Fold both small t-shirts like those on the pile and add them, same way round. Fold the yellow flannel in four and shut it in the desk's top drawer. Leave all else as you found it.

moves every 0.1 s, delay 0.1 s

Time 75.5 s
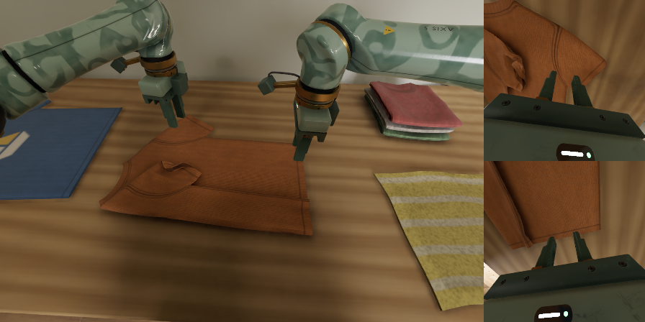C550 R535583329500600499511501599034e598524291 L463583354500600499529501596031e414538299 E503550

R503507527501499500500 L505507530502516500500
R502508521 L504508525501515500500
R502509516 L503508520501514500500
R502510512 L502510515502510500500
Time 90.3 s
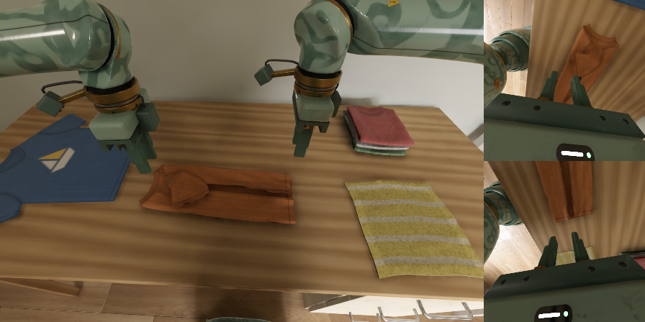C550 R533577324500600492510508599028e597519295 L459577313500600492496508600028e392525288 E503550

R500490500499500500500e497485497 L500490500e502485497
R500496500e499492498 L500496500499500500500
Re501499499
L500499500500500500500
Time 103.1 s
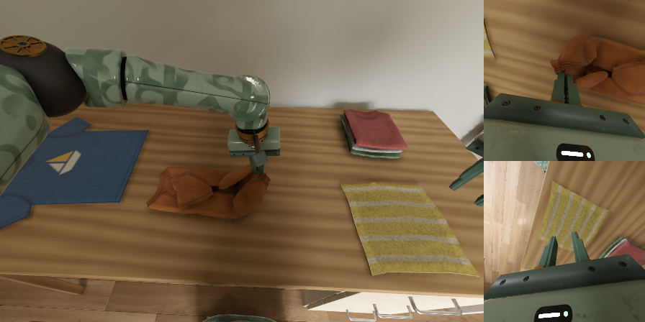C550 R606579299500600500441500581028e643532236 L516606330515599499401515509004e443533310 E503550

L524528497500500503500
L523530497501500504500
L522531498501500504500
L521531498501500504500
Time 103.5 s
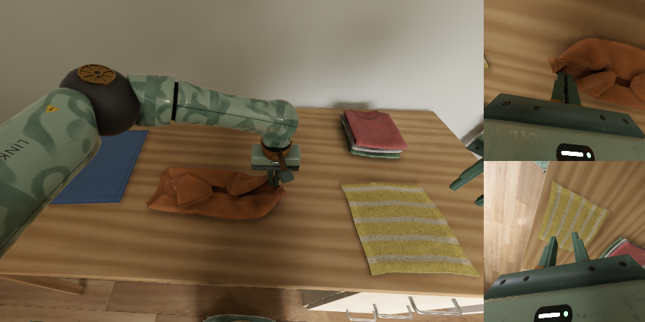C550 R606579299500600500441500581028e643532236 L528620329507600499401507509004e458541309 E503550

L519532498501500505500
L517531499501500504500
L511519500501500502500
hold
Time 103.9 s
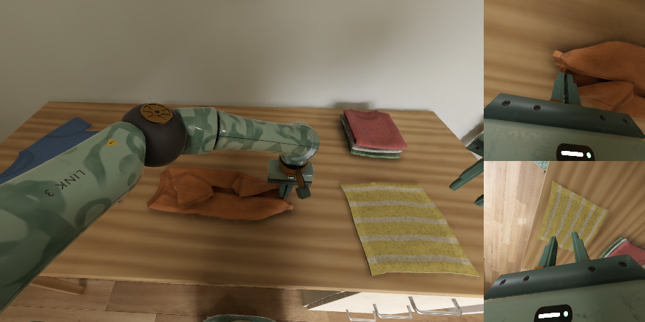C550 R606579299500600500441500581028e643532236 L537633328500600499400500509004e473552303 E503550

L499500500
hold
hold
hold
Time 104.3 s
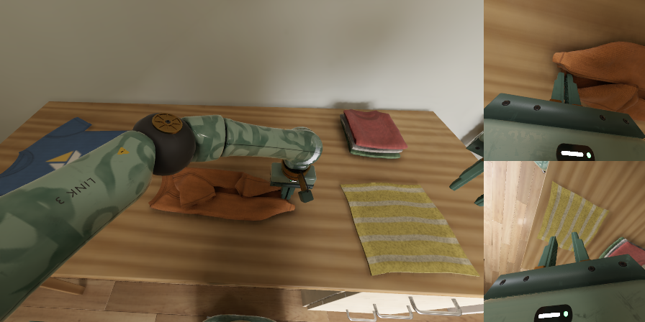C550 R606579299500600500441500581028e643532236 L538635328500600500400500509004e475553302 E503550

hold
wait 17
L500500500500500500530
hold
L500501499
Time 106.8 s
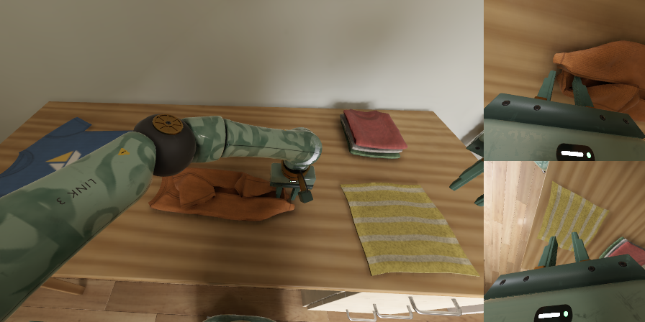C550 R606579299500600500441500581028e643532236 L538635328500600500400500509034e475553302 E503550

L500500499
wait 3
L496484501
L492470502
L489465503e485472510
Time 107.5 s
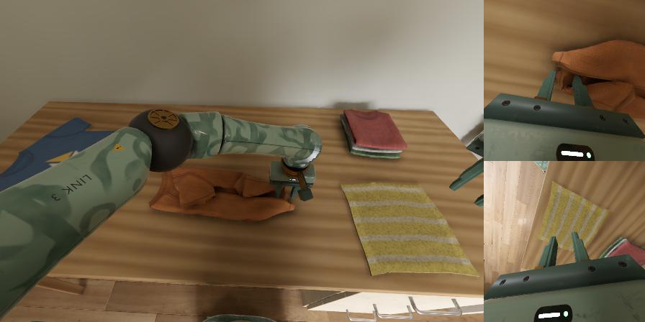C550 R606579299500600500441500581028e642532236 L537631328500600500400500509034e474552303 E503550

L487468504
L484470507
L482472509
L479474511
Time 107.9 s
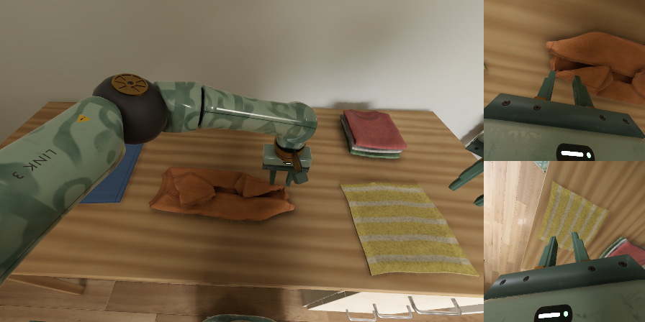C550 R606579299500600500441500581028e643532236 L531618331500600500400500509034e466541307 E503550

L476475513
L473477516
L473481516
L482488510
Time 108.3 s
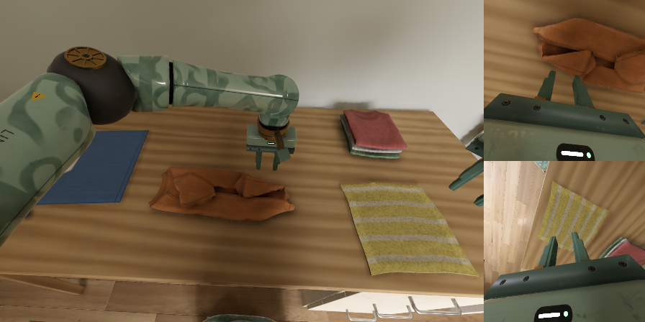C550 R606579299500600500441500581028e643532236 L520608337500600500400500509034e456534309 E503550

hold
hold
hold
R484507507500504500503 L488499495500506500500
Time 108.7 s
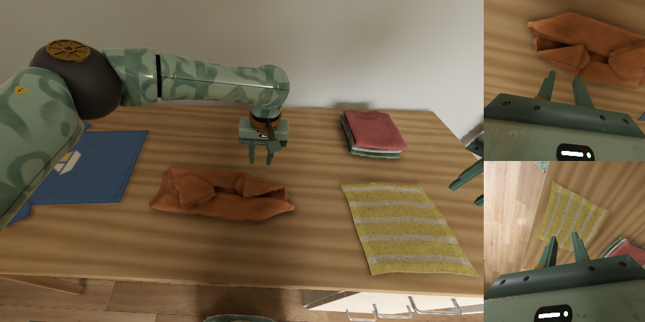C550 R606579299500600500441500581028e643532236 L517606339500600500400500509034e453533310 E503550

R469514515500507500500 L476498489500512500500
R462516518500509500500e490484536 L470497487500514500500
R462516518500509500500 L471497487500514500500
R464516518500509500500 L473497486499514500500
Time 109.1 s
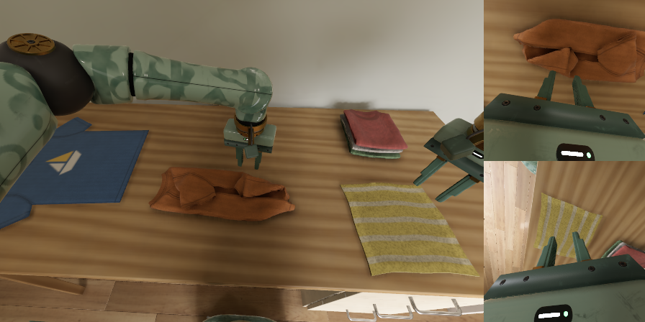C550 R593584305500600500450500587031e640527246 L508605335500600501403500525034e443531310 E503550

R463517518501509501500 L474497486499514500500
R462517518501509501500 L474497487499515500500
R462516518500509500500 L475497487500515500500
R462516518500509500500 L476498487500514501500
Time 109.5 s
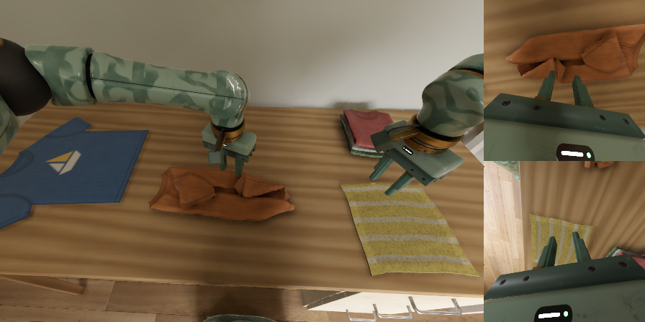C550 R577592312500600499462501592031e633525263 L497604329500600500411500546034e430531309 E503550

R462517518501509500500 L476499486500514501500
R462516517501509501500 L477499486499514500500
R462516517501509501500 L477499486499514500500
R460516519501508500500 L477500486500514500500
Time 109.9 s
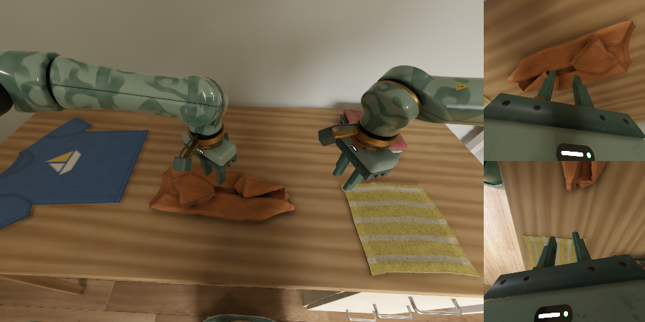C550 R561599320500600499474500597031e622527279 L486603324500600500423500563034e419531306 E503550

R459516520501507500500 L478500486500515500500
R456515520501507500500 L478500485500516500500
R454515520501506500500 L478499485499516500500
R454515520501506500500 L478499485499516500500
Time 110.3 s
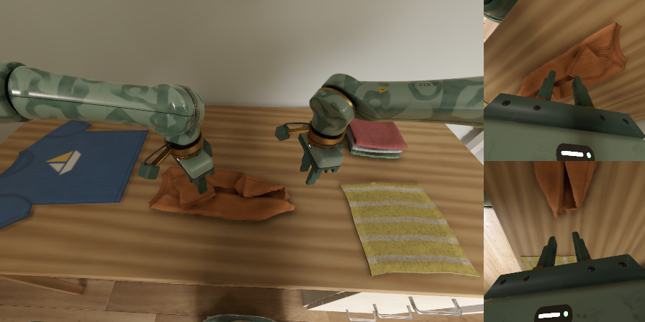C550 R543606328500600500484500599031e607532292 L477604318500600501439500579034e409532301 E503550

R455514520501506501500 L479500485500516500500
R458514519501506501500 L481500485500516500500
R461516518501506500500 L483500486500516500500
R468516515501506500500 L485500488500516500500
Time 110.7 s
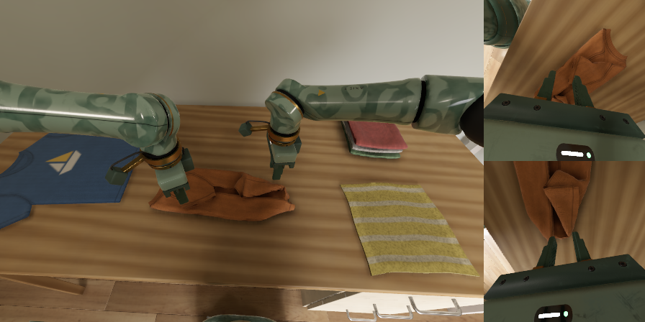C550 R524613336500600500493500600031e588538301 L468604312500600500460500592034e399534296 E503550

R474516512501506500500 L487499489500516500500
R482517508501505501500 L489499491500515501500
R487518506501504501500 L491500492500513501500
R492519504501503500500 L494500493500512500500
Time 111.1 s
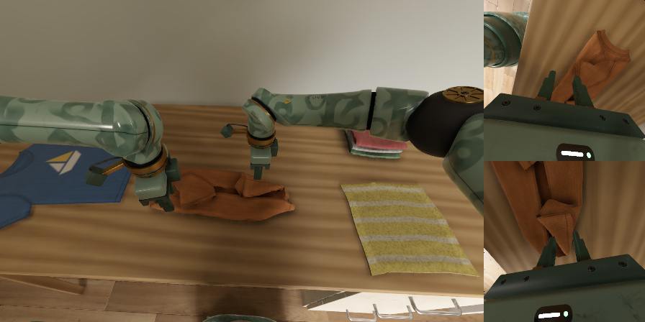C550 R514620340499600500501500600031e575544304 L463604308500600501482499598034e393535291 E503550

R494518502500502500500 L495499494500512500500
R497511501
L500500499499502500500
R500500500
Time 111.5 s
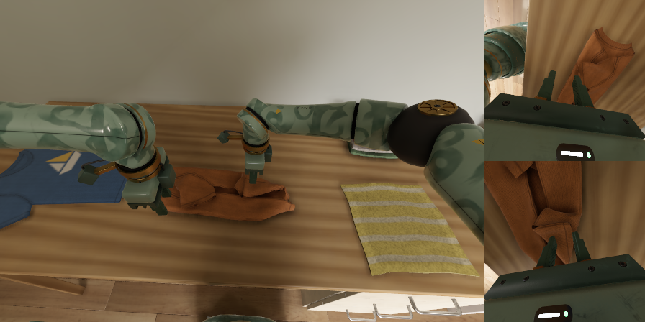C550 R512626341500600500504500600031e570549304 L461603306500600501495499600034e391536289 E503550

L500500499500500500500
hold
hold
R500505500 L500499500
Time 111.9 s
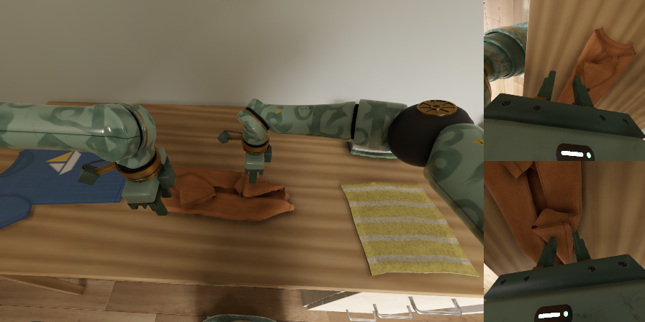C550 R512627341499600500504500600031e570549304 L461604306500600500495500600034e391536289 E503550

R500510501
R499513502
R498512502
R498512501
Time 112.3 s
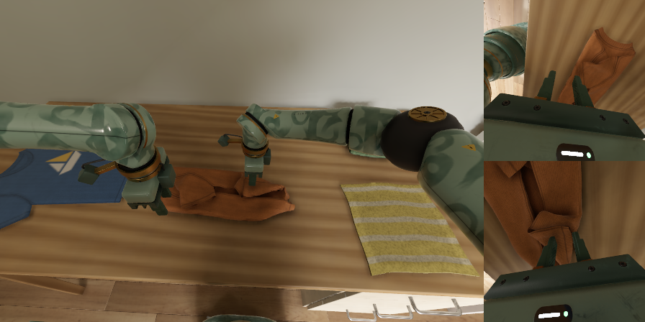C550 R511630342499600500504500600031e569551303 L461604306500600500495500600034e391536289 E503550

R499511501
R499507501
R500502500
hold
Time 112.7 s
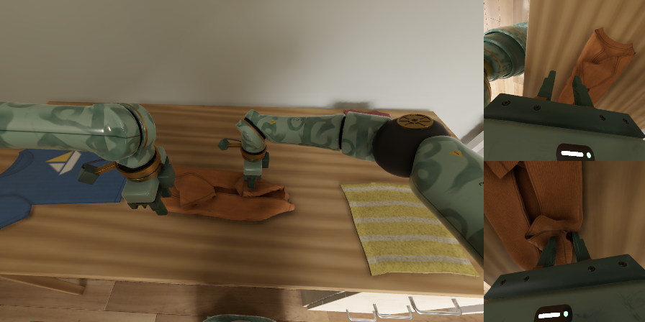C550 R511635342499600500504500600031e567554303 L461604306500600500495500600034e391536289 E503550

hold
hold
R500499500500500500493
hold
R500500499500500500493
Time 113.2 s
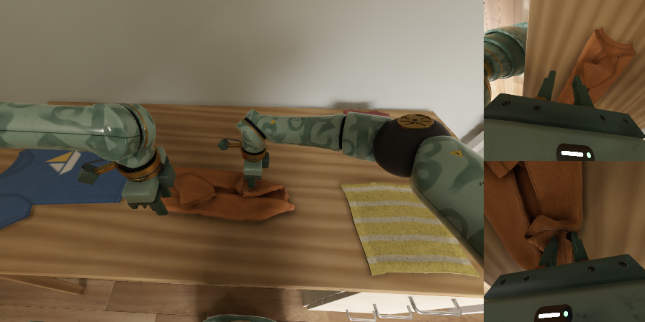C550 R511635342499600500504500600024e567554303 L461604306500600500495500600034e391536289 E503550

R500500499
R500500499500500500493
hold
R500499500500500500495
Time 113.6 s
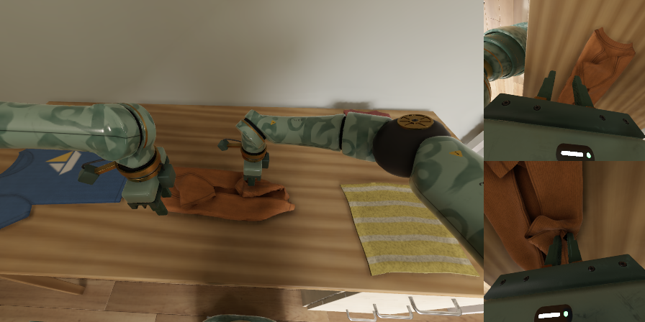C550 R511635342499600500504500600013e567554303 L461604306500600500495500600034e391536289 E503550

hold
R500499500500500500497
hold
hold
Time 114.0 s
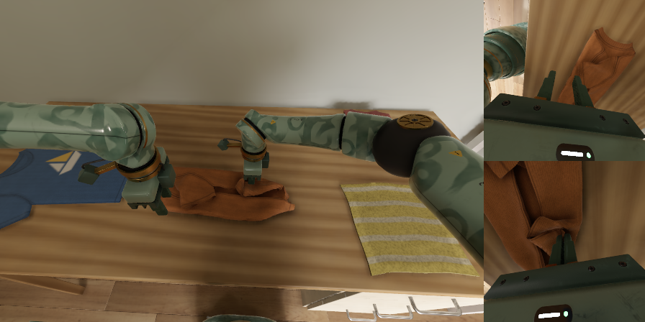C550 R511635342499600500504500600002e567554303 L461604306500600500495500600034e391536289 E503550

R500500499
hold
R500500499500500500504
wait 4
R502492502500498500500
R504485503500495500500
R505481503500494500500
R505482503500494500500
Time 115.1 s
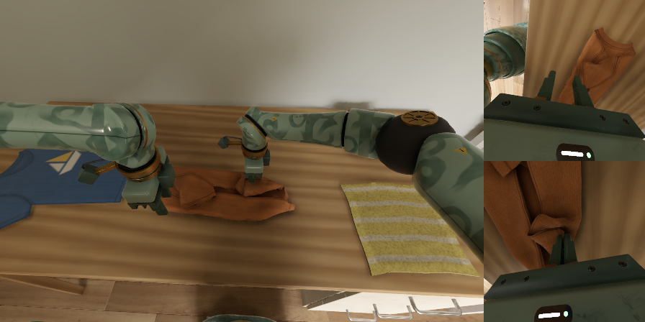C550 R511632343500600500500500600002e568552303 L461604306500600500495500600034e391536289 E503550

R505482504500494500500
R505483504500494500500
R503489502500496500500
hold
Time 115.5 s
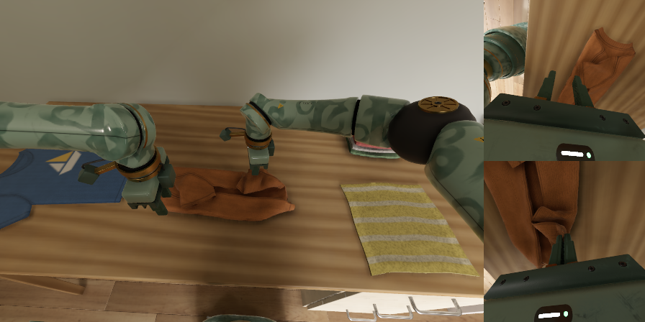C550 R514624345499600500491500600002e570547304 L461604306500600500495500600034e391536289 E503550

hold
hold
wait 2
R510492502500499500500
R519485505500498500500
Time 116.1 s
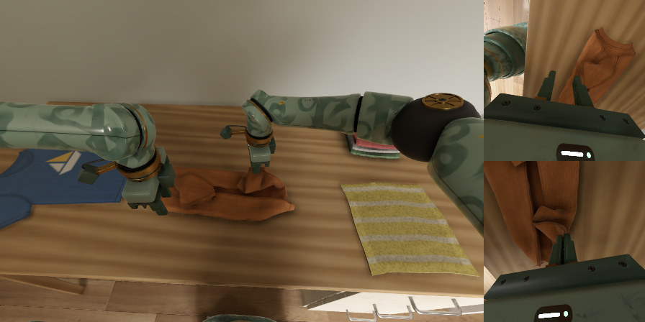C550 R514623345500600500490500599002e570546304 L461604306500600500495500600034e391536289 E503550

R523484507
R521489507500498500500
R519494509500498500500
R518498510500498500500
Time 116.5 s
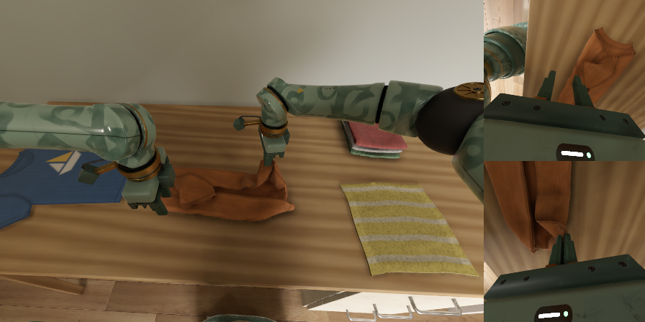C550 R523618348499600500487500599002e577542304 L461604306500600500495500600034e391536289 E503550

R517502511500497500500
R516506512500496500500
R515511514500497500500
R514515516500497500500
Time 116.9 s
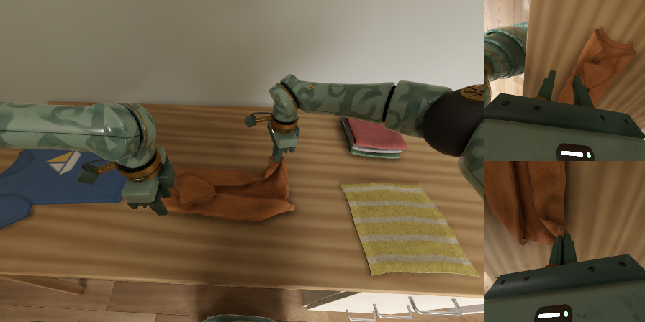C550 R531619354499600500482500598002e579543303 L461604306500600500495500600034e391536289 E503550

R512519517501496500500
R511521516501497500500
R507514510501498500500
hold
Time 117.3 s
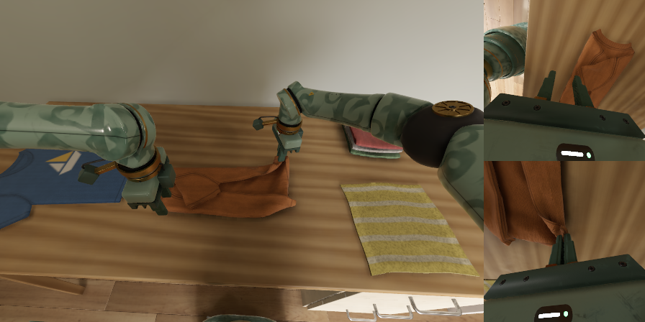C550 R536628360499600500478500598002e575549303 L461604306500600500495500600034e391536289 E503550

hold
hold
hold
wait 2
R502501498500493500500
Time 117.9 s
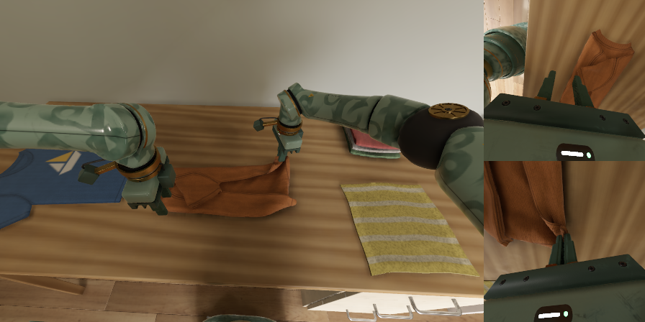C550 R536628361499600500478499597002e575550303 L461604306500600500495500600034e391536289 E503550

R504502497500486500500
R505502495500484500500
R505501494500484501500
R504498492500484503500
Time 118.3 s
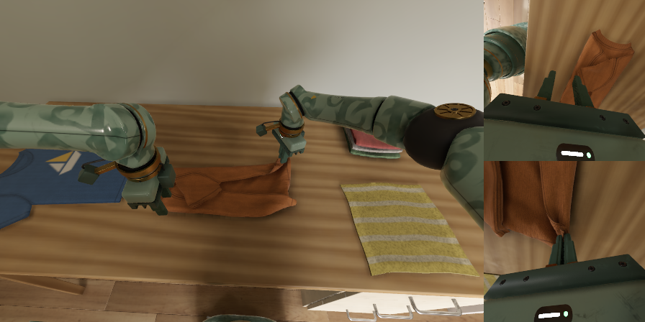C550 R537629359499600500460499592002e577549303 L461604306500600500495500600034e391536289 E503550

R503496490501485505500
R502493489502485505500
R502492488502485506500
R501491487501485506500
